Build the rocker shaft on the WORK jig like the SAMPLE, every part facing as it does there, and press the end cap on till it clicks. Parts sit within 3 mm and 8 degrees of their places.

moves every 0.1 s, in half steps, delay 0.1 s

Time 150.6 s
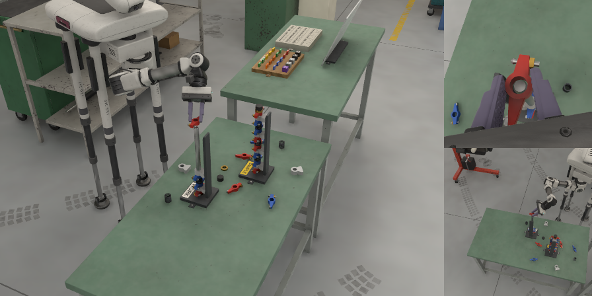C535 R468744641493571430400499510029e390733703

R500500500500502500500
hold
hold
R501504496500504500500
R501510493500506500500
R501514493
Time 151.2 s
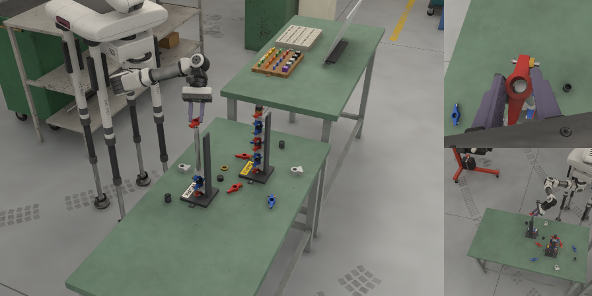C535 R468744641491571430401499511029e391733703

R500514497
R500516500
R500524500
R500542500
R500566500
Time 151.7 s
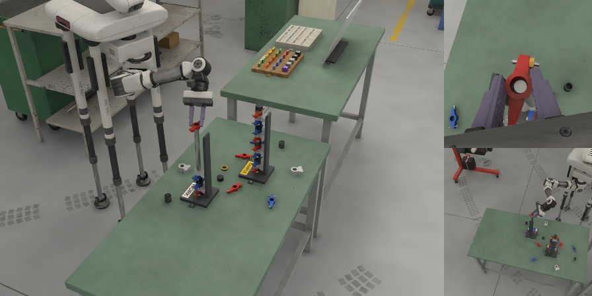C535 R469749640490570430401499513029e391735702

R500592500
R500608500
R500618500
R500618500
R500614500
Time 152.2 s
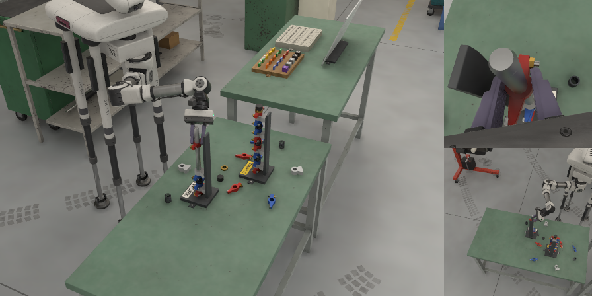C535 R469771640490570430401499513029e387745699

R500604500
R500584500
R499560501
R500534500
R500516500500502500510
